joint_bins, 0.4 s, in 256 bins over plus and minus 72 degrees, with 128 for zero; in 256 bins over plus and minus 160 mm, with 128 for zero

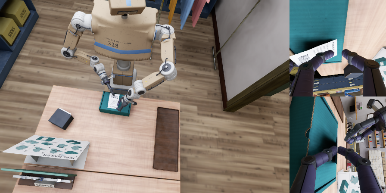R joints 8 32 -84 111 43 -16 28, 330 -45 121, 78 57 -26, 34 -2 94, 0, tips 0 -7 145, 0 5 146. L joints 92 8 -120 82 -34 7 -15, 431 5 131, 8 -45 -89, 100 -2 9, 15, tips 0 16 146, 0 -15 146. Torso joints 640. Base. Camera 887 84 1303, -43 9 -90, -6 99 13

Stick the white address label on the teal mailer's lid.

136 132 133 138 108 101 153 0 128 128 128 128 128 128 124 118 129 117 127 132 128 32 128 128 128 128 128 128 128 128 128 128
